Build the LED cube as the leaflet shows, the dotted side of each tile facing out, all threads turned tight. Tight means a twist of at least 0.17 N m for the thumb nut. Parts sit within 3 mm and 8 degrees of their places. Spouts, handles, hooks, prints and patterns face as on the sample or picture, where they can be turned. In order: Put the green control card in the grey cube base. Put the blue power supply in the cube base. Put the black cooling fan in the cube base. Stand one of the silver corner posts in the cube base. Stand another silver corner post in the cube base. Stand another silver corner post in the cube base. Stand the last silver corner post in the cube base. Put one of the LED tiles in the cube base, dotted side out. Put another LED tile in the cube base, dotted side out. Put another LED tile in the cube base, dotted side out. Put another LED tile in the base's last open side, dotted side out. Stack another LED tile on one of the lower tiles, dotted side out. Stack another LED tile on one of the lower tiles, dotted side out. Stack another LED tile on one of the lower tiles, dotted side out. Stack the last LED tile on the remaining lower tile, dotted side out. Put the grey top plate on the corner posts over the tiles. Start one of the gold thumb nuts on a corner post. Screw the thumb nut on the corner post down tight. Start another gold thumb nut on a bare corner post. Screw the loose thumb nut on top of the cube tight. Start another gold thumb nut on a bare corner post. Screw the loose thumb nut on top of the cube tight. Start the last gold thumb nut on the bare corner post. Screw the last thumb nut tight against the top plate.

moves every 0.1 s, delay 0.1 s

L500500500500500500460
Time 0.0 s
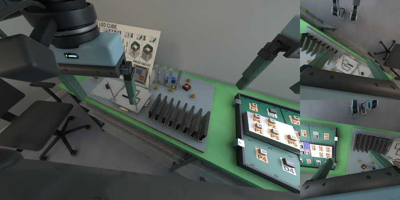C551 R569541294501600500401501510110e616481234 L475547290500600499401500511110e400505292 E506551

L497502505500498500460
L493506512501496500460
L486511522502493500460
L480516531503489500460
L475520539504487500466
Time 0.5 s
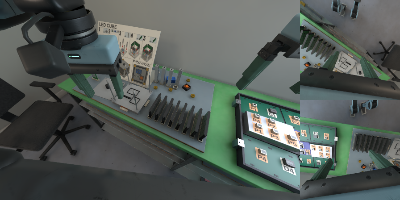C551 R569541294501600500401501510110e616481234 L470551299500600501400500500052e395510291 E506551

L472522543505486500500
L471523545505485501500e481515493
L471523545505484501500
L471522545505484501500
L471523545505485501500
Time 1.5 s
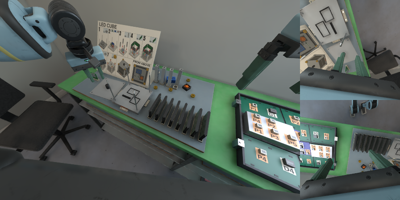C551 R569541294501600500401501510110e616481234 L439576346490598515415499447032e384525289 E506551

L471523545504485503500
L471523545504485503500
L471523545504484503500
L471523545504484503500
L472523545504485503500e526511518
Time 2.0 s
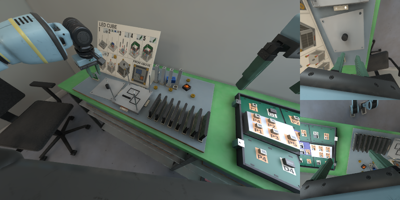C551 R569541294501600500401501510110e616481234 L422588370479596517434499425032e392531296 E506551

L474522541503486504500e531509518
L477519537503487504500
L480516532503489503500
L485513525502492502500
L491508517502495501500
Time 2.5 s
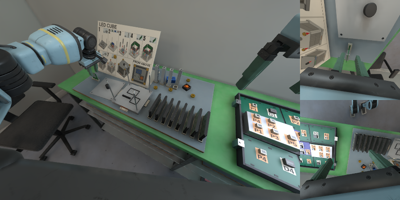C551 R569541294501600500401501510110e616481234 L409598388470594515452498412032e409538305 E506551

hold
hold
L501499501500500500500
hold
hold
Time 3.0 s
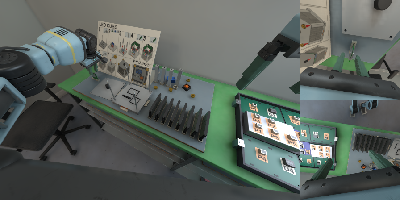C551 R569541294501600500401501510110e616481234 L409599390469594515454499411032e413540306 E506551

L501500500
L500503500
L496510501
L494516502500501500500
L493518502
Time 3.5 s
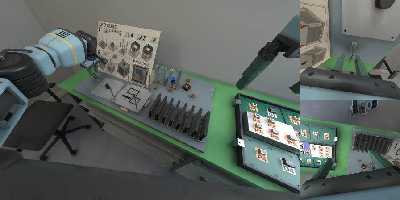C551 R569541294501600500401501510110e616481234 L407602390469594515453499412032e414542306 E506551

L494515502501501500500
L497508501
hold
hold
L500500500500500500468
hold
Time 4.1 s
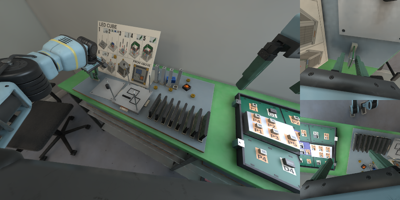C551 R569541294501600500401501510110e616481234 L406606391469594516453499412032e413544306 E506551

hold
hold
hold
hold
hold
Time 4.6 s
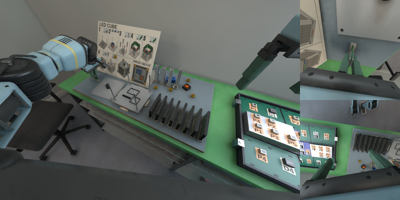C551 R569541294501600500401501510110e616481234 L405606390469594515453498412011e413544306 E506551

hold
L502490502
L504481500
L512470493501500500500
L521467483
L532474474499500500500e480479492
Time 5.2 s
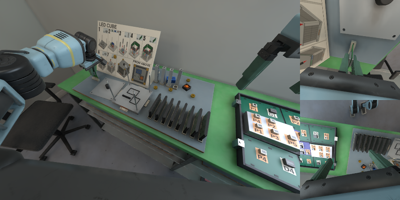C551 R569541294501600500401501510110e616481234 L409598388469594516453499412011e407537304 E506551

L541486469e486483494
L546492467e491488495
L547492466e495490496
L547492466e501490499
L547492466
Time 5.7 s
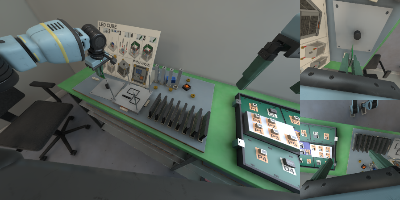C551 R569541294501600500401501510110e616481234 L431591371469594515453499412011e402530301 E506551

L547493466499500499500
L547493466
Re500501500 L546493466500499499500e515493505
L545496467e519493506
L539510471e518501507
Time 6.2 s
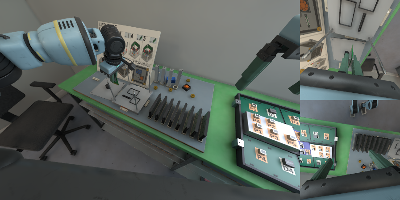C551 R569542294501600500401501510110e616481234 L456587353470594515454500411011e409527304 E506551

L531523478
L517528488
L506523496
L500513499
hold
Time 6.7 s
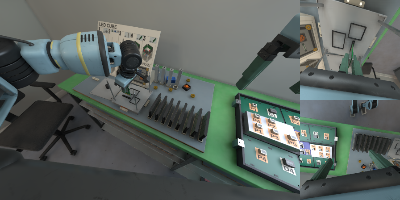C551 R569541294501600500401501510110e616481234 L467597345470594515454499411011e414532306 E506551

hold
hold
L497501502
L493502502
L494505501
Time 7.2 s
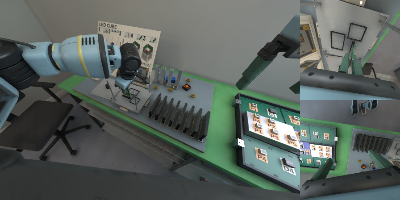C551 R569541294501600500401501510110e616481234 L465598345470594515454499411011e413533306 E506551

L498507500
L500507500
L501506500
L500506500
L500507500
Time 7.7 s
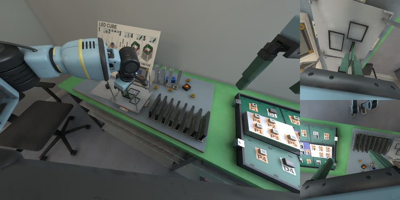C551 R569541294501600500401501510110e616481234 L465601345470594515454499411011e413534306 E506551

L499510500
L499513501
L499515501
L499516501
L499515501e500502500
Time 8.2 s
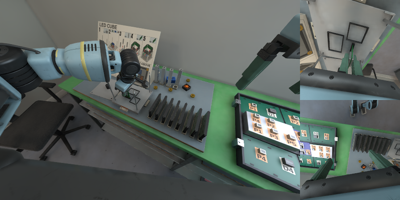C551 R569541294501600500401501510110e616481234 L465602346470594516454500411011e413536307 E506551

Le499504500
hold
hold
L499508501
L499500501
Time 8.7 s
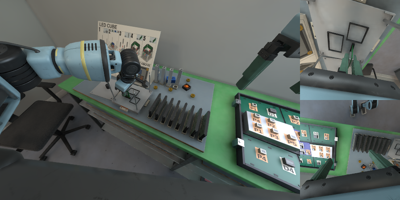C551 R569541294501600500401501510110e616481234 L465602346470594515454500411011e413535306 E506551

L499492500
L499486500
L500485500500500500500
hold
hold
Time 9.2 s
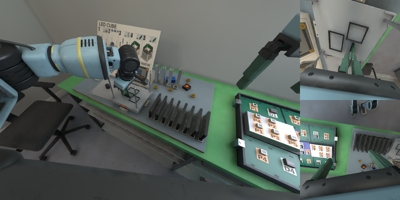C551 R569541294501600500401501510110e616481233 L465599345470594514454499411011e412533305 E506551

hold
L499496501500501500500
L498497501
L498500501501501500500
L498502501
L498504502
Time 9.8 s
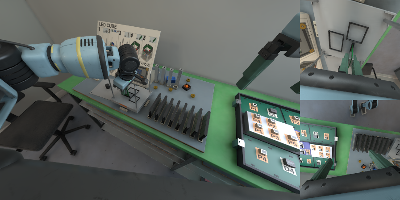C551 R569541294501600500401501510110e616481234 L465599345470594515453499412011e412534305 E506551

L498506502
L498508502e500501500
L498510502e500502500
L498512502e502504501
L498515502
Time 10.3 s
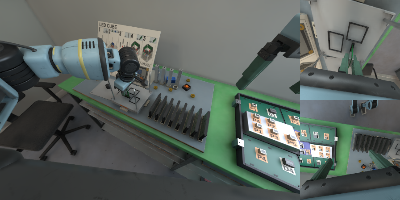C551 R569541294501600500401501510110e616481234 L465601346471594515453499412011e412534306 E506551

L498516502
hold
hold
L498508502
L498500502
L498492501
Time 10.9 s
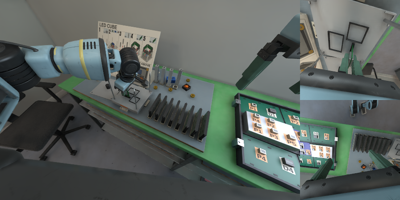C551 R569541294501600500401501510110e616481234 L465601346470594515453499412011e413534306 E506551

L498486501
L498485501
L498489501
hold
hold
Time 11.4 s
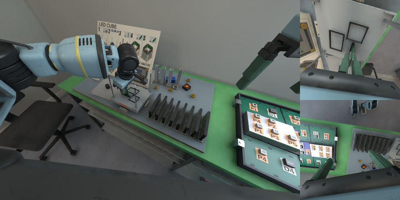C551 R569541294501600500401501510110e616481233 L465598345471595515452499412011e412533305 E506551

L498497500
L498499500
L498501500
L498503501
L498504501
L498505502
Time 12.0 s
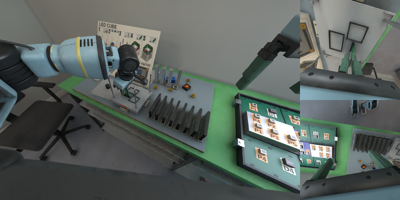C551 R569541294501600500401501510110e616481234 L465599345470594515452499412011e412534306 E506551

L498507503
L498510503
L498512502e503501501
L498514502e503501501
Le501506501
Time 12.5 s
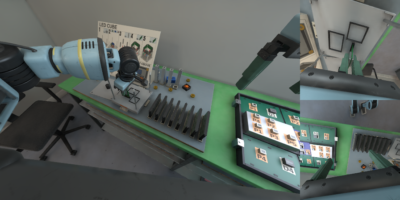C551 R569541294501600500401501510110e616481234 L465601346471594515452499412011e413534306 E506551

hold
hold
hold
L498506502
L498498502
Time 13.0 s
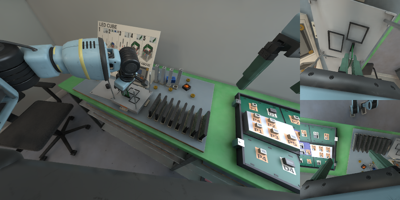C551 R569541294501600500401501510110e616481234 L465600346470594515452499412011e413534306 E506551

L498491502
L498484502
L498484502501501500500
L498489501
hold
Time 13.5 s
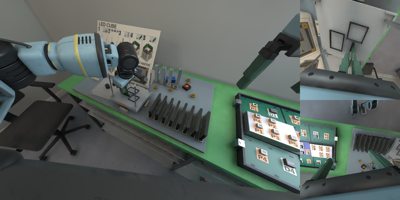C551 R569541294501600500401501510110e616481233 L464597346471594515452499413011e412532305 E506551

hold
L501501500
L501504500
L501506501
L501504501
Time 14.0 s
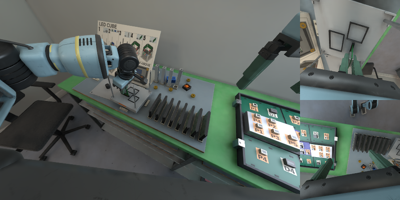C551 R569541294501600500401501510110e616481233 L464599346471594515451499413011e412533305 E506551

L501504500
L501505500
L501509500e503500501
L501513500e503501501
L501516500500499500500e502506501
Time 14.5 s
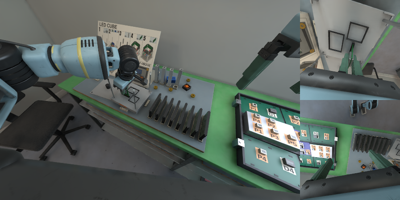C551 R569541294501600500401501510110e616481234 L464600347470594516451499413011e413533306 E506551

L501519500
hold
L500519500
hold
hold
L500511500
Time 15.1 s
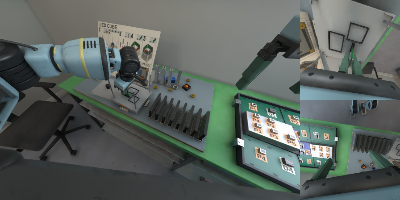C551 R569541294501600500401501510110e616481235 L464600347469594516452499412011e413533307 E506551

L500503500
L500496500
L501489499
L501488499
L501491499
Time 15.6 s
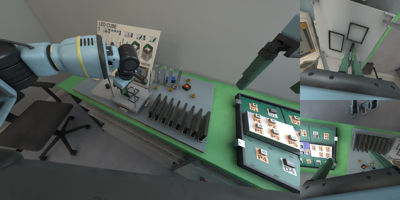C551 R569541294501600500401501510110e616481233 L465598346471594515452499412011e412532305 E506551

L501493499
hold
hold
hold
L500501500500500499500
L499505500
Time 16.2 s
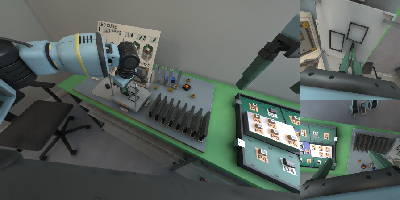C551 R569541294501600500401501510110e616481233 L465597346470594515452499412011e412532305 E506551

L499506500500500499500
L500504500
L500503499
L501503499
L501506499
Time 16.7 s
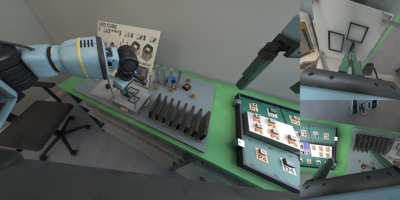C551 R569541294501600500401501510110e616481234 L464600346471595515452499412011e412534305 E506551

L501508500
L500511500
L500514500e501506501
L500515500e502504501
hold
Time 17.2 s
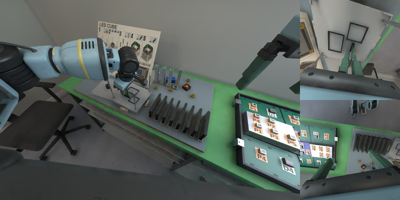C551 R569541294501600500401501510110e616481234 L464600347470594516452500412011e412534306 E506551

hold
hold
L500507500
L500499501
L501491501
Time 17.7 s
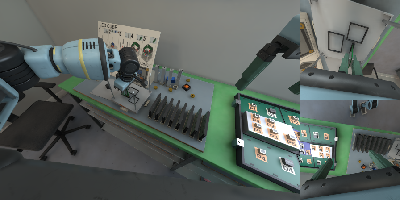C551 R569541294501600500401501510110e616481234 L464601346470594516452499412011e412534306 E506551

L501485501
L501485501
hold
hold
hold
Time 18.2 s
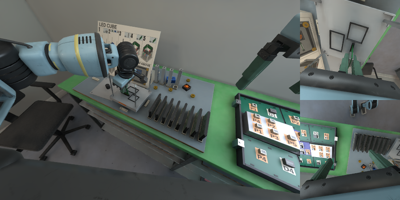C551 R569541294501600500401501510110e616481234 L464597346471595515452499412011e412532305 E506551

L501502501
L501507502
L501508502
L502505502
L502504503
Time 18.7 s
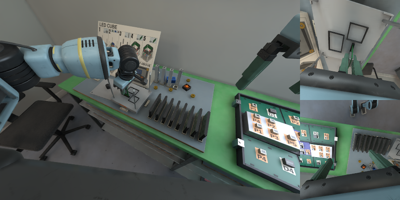C551 R569541294501600500401501510110e616481234 L464600347470594514452498412011e413534306 E506551

L502506503
L502508503
L502512504e502503501
L502516504
L502519504
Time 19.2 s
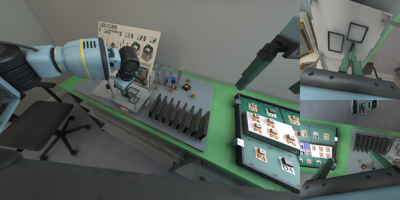C551 R569541294501600501401501510110e616481235 L464601347470594514452498412011e413534307 E506551

hold
hold
hold
L502511503
L502503503
L502495503
